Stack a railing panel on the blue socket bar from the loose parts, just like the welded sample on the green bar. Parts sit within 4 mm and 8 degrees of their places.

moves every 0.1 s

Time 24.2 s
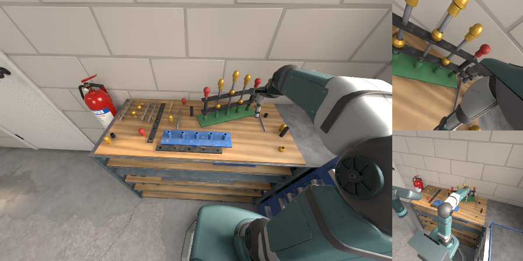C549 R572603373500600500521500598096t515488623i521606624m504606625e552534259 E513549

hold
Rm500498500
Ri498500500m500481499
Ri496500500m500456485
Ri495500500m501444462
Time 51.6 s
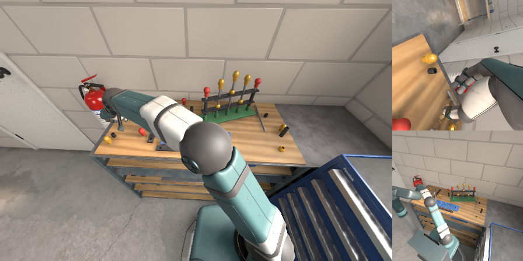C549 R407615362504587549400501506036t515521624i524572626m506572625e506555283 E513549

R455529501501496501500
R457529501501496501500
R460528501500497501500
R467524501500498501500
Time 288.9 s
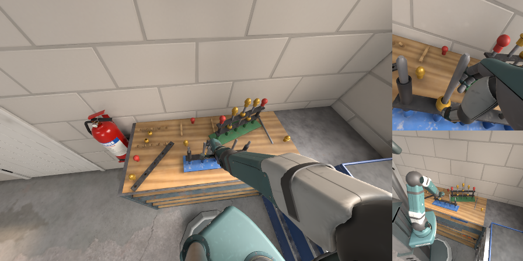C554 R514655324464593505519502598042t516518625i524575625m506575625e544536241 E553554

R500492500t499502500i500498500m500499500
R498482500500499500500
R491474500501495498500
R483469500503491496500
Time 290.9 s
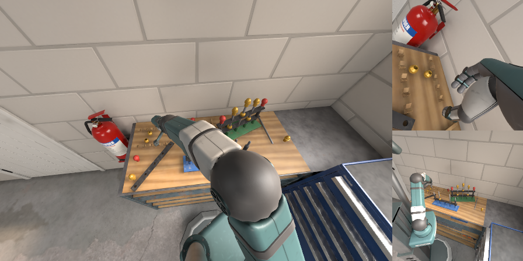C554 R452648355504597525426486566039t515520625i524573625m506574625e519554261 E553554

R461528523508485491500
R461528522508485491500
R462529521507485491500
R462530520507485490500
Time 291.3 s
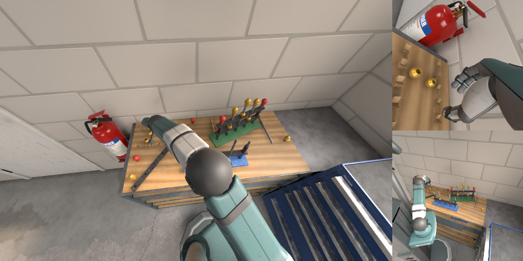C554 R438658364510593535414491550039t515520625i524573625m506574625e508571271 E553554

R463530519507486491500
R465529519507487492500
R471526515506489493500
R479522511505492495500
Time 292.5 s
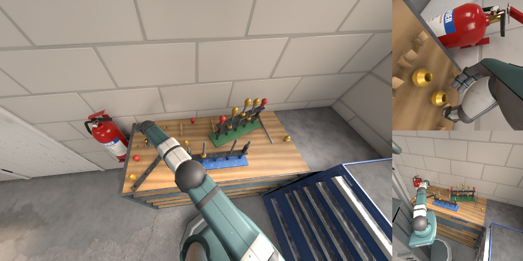C554 R421677373514587548404500528039t515520625i524573625m506574625e497605278 E553554

R501524499
R500519500t500505500i500496500m500495500
R500511500t500505500i500496500m500495500
Rt501500500i500496500m500495500
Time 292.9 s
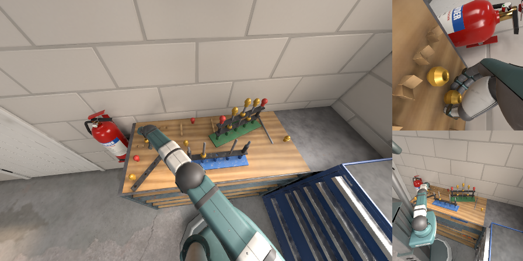C554 R421685373514586548404500528028t515526625i524569625m506567625e497610279 E553554

Rt500499500m500495500
Ri500496500m500498500
Ri500496501m500500499
Ri500495500m500501500
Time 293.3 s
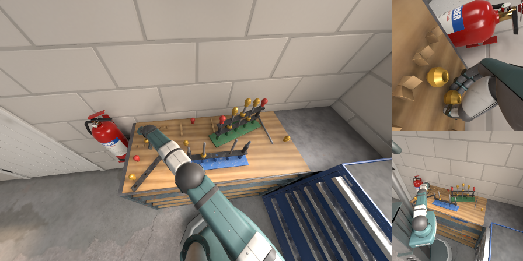C554 R421685373514586548404500528027t515524625i524566626m506566625e497610279 E553554

R501499500i499494500
R501491500t500506499i499497499m500498500
R501481500t501511498i499496499m500495499
R505475498t501513497i499496498m500494498
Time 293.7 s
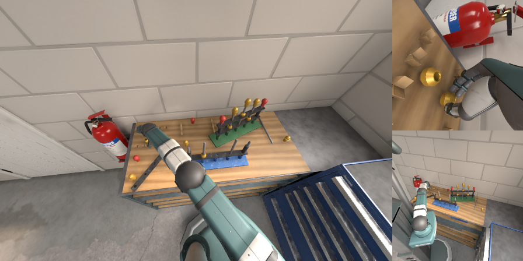C554 R421680373514586549404500528018t515530624i523562625m506563625e497607278 E553554

R511475496500501500500t501506499i500497499m500497499
R523475492500502500500t500503499i500498499m500498499
R534475487500503500500t499498502i501498501m500498501
R543475484500503500500t499499502
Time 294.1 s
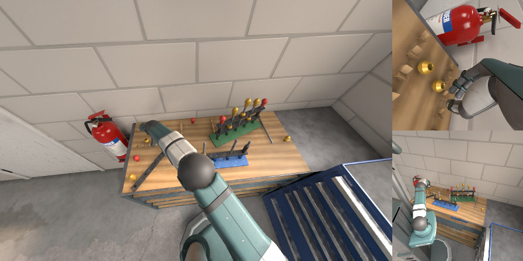C554 R430671370515586549405499530011t516534623i524559625m506560624e501588276 E553554

R546476483500504500500t499500501i500498501m500497501
R547477483499504499500t500504500i500495500m500496500
R547477483499504499500t500505500i500495500m500496500
R548477483500504499500i500494500m500495500
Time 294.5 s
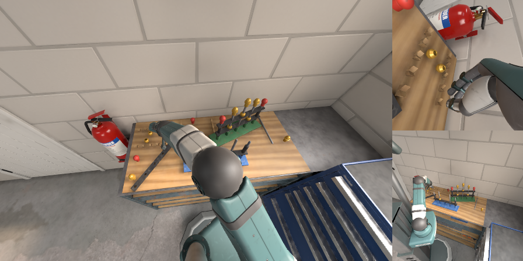C554 R451660361518586548407499536004t515537624i524554626m506556625e511567270 E553554

R548478484500505500500t500504500i500495500m500496500
R548478485499505500500t500505500m500495500
R548477485499506499500m500497500
R548477484499506499500t500502500m500499500
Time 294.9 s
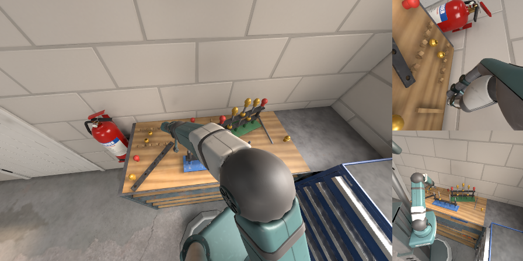C554 R471651354521586547410499543000t515540625i524551626m506551625e522552261 E553554

R549477484499506499500t500506498i499497499m500497499
R549478485499506499500t501510497i498495498m499495498
R549478485500507499500t501513495i498494497m499494497
R549478485500507500500t501505499i499498499m500498499
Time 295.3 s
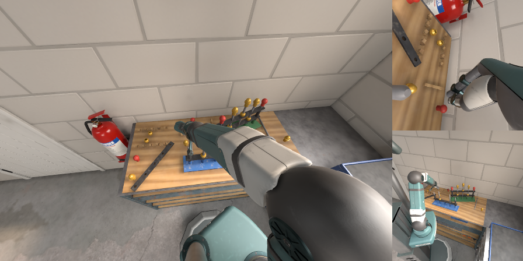C554 R491641347525586545414499551000t515543624i524550625m506550625e533542250 E553554

R549477485499508499500t501502499m500499499
R549478485499508499500
R550478485499508499500
R550479485500509499500t500503499
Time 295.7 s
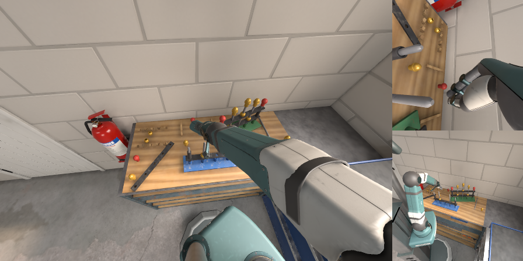C554 R508633341530586542419499559000t515542624i524550625m506550625e543536237 E553554

R551479485500509500500
R551480485499510500500
R551482484499510499500
R551485485499511499500
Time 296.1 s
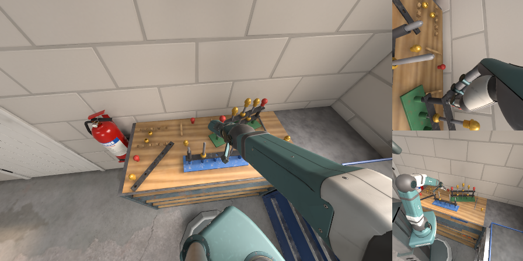C554 R531625333536586537429500570000t515542624i524550625m506550625e549532223 E553554

R549488485499511500500
R542491488499510500500
R532495491499507499500
R520503496499504499500
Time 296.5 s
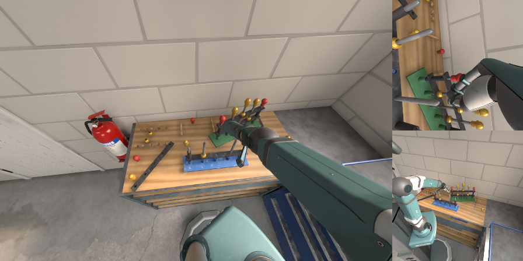C554 R545622328540586531438500578000t515542624i524550625m506550625e551532215 E553554

R511508499
R505507500500501500500
hold
hold
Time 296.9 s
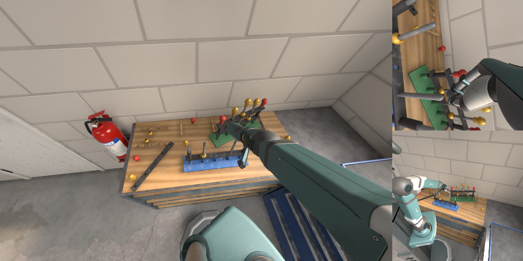C554 R547624328540586531439500579000t515542624i524550625m506550625e551532215 E553554

hold
hold
hold
R498495500t501501500i500501500m500501500
R495492502500499500500t500492500i502510501m501510501
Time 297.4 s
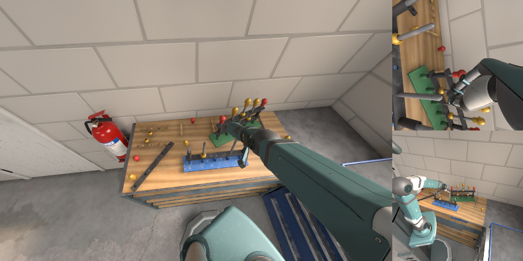C554 R547623328540586531439500579000t515542624i524550625m506551625e551532215 E553554

R484496506500496500500t500482501i502518501m501518501
R473504510500493500500t500479500i501520500m500520500
R461511514501491500500i499516499m500515500
R454515516501490500500
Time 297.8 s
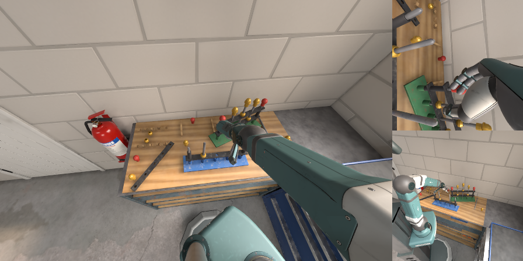C554 R534625333537586535431500572035t515522624i525572625m506572625e550532220 E553554

R449517517501489500500
R448518517500489500500
R448518517500490501500
R448518517501491501500
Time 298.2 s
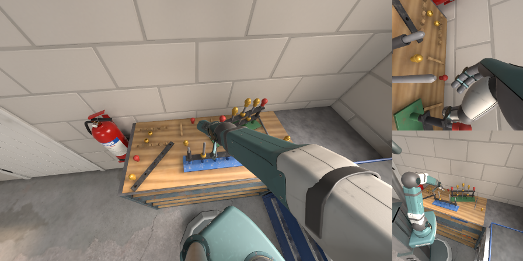C554 R514633340532586540421500562039t515520624i524574625m507574625e545534234 E553554

R448518517501491501500
R448519517500491501500
R448519516500492501500
R448520516500492501500
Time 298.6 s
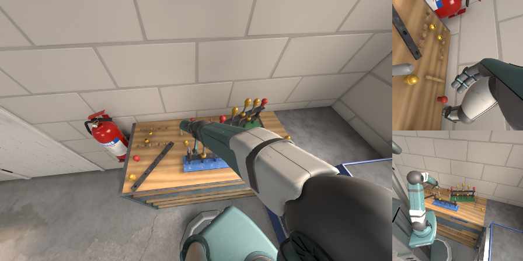C554 R495639347527586543415500553039t515520624i524574625m507574625e537540247 E553554

R449520517500493501500
R449520517500493501500
R449520517500493500500
R449520516501494500500
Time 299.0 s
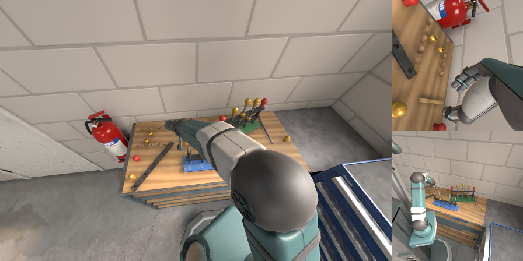C554 R472649356523586545410501543039t515520624i524574625m507574625e526549259 E553554

R449520516501494501500
R450520516501495501500
R450521516500495501500
R450521517500495501500
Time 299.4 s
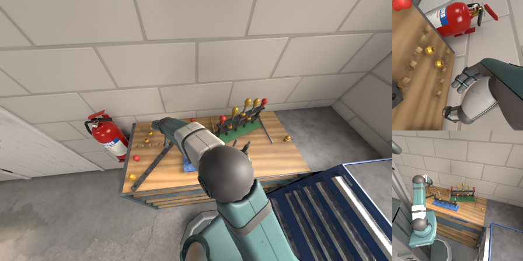C554 R452658363519587546407501537039t515520624i524574625m507574625e514563268 E553554

R450521517501495501500
R450521516501495501500
R452522515501496500500
R454522515501496501500
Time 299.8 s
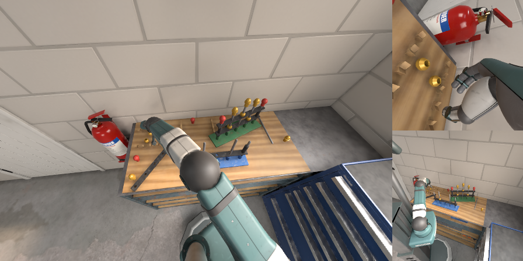C554 R432667370516587547405501531039t515520624i524574625m507574625e503582275 E553554

R463519513501497501500
R473516508
R485515504
R494515501
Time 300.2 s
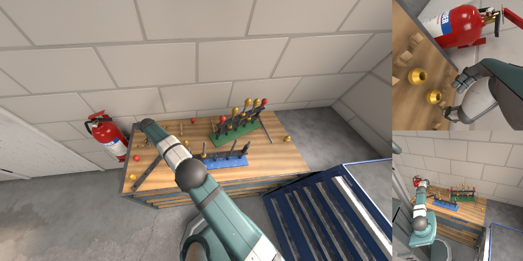C554 R422674373514587548404500529039t515520624i524574625m507574625e498601278 E553554

R498510500
hold
R500500500500500500500
hold
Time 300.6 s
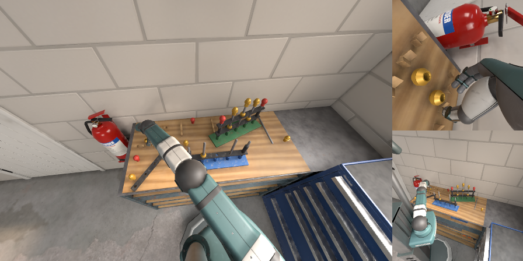C554 R422676373514587548404500528039t515520624i524574625m507574625e497603278 E553554

hold
R500510499
R500520499t500505500i500496500m500495500
R500523500
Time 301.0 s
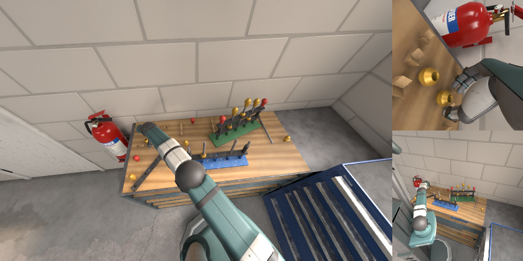C554 R422680373514587548404500528038t515521624i524573625m507573625e497606278 E553554

R500518500501499500500t500505500i500496500m500495500
R500511499t500504500i500496500m500494500
R500504499500500500500t500499500i500496500m500495500
Ri500496500m500494500
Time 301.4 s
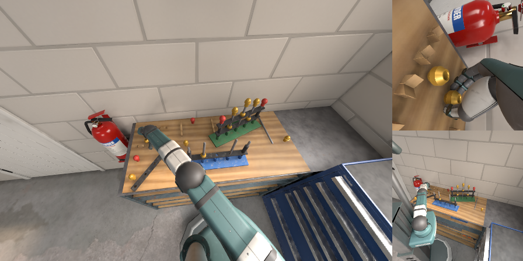C554 R422685373514586548404500528027t515524624i524567625m507566626e497609279 E553554

Ri500496500m500499499
Ri500496500
Ri500496500
R500498500i500496500
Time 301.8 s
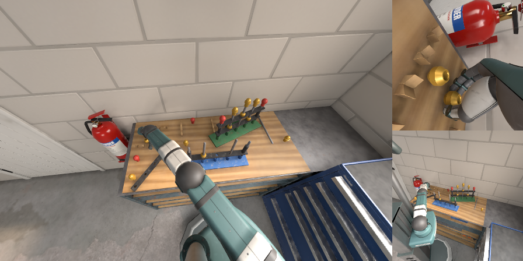C554 R422685373514587548404500528027t515523624i524564625m507565625e497609279 E553554

R500490500t500505500i499499500m500498500
R501481500t501510498i499498499m500496499
R505476498t501508499m500497499
R511475496500501500500t500505499i500498499m500497499
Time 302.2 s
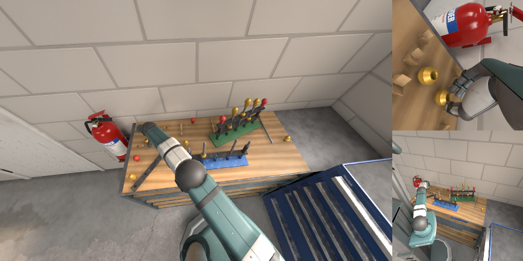C554 R423678372514586548404500528016t516531623i523561625m507562624e497603278 E553554

R523474492500502500500t500503500i500498500m500498500
R535475488500503500500t499500501i501498501m500498501
R543475485500504500500t499501501m500498501
R546476484499504500500t499502501i500497501m500497501
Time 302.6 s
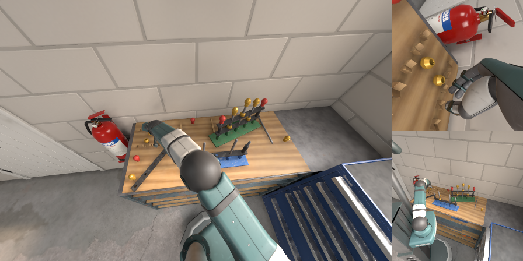C554 R437667367516586548405499532013t515531624i524559625m507560625e504581275 E553554

R547476485499505500500t500503500i500495500m500496500
R547476485499505500500t500504500i500494500m500495500
R548477485499505499500t500504500i500494499m500495500
R548477485499505499500t500504500i500495499m500495500
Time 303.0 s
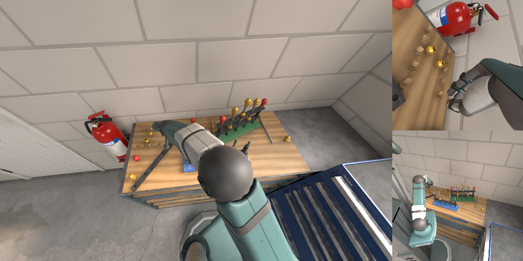C554 R454659361518586547408499538004t515535624i524554626m507555625e514563268 E553554

R548477485500505500500t500504500i500496500m500496500
R548477485500506500500t500504500i500498500m500497500
R549477485499506499500t500504500
R548477485499506499500t500504500
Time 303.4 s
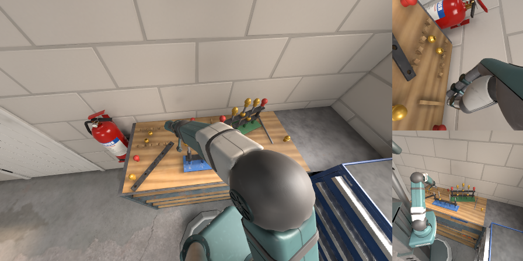C554 R474649355522586546411498545000t515539624i524550625m507551625e525550259 E553554

R548477485500506500500t500502499i499499499m500498499
R549477485500507500500t501507498i499496499m499496498
R549477485500507500500
R549478485499507499500t500503499i499498500m500498499
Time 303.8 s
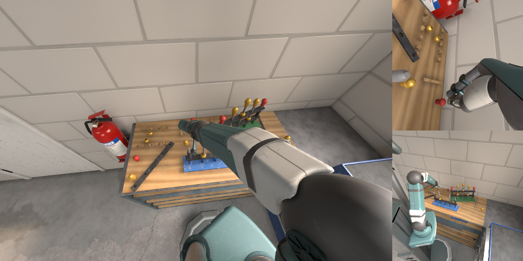C554 R496638347526586544416498554000t515541624i524550625m506550625e536540247 E553554

R549478485499508499500
R550478485500508500500
R550479484500509500500
R550481483499509499500
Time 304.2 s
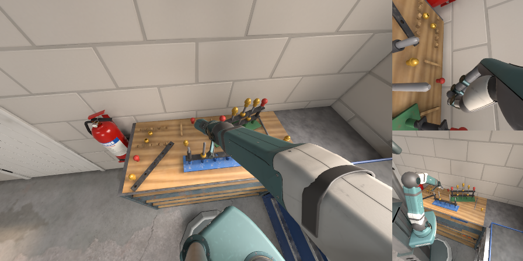C554 R516630340531586540423498564000t515540624i523550626m507550625e545534234 E553554

R550483483499509499500
R551484483499510499500
R551485483499510499500
R549488483499510499500
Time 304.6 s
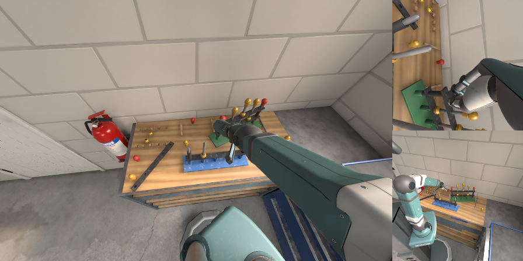C554 R536623332537586535432499574000t515540624i523550626m507550625e550532221 E553554

R541492486499509499500
R531496490499507499500
R520503495499504499500
R511508499499502500500
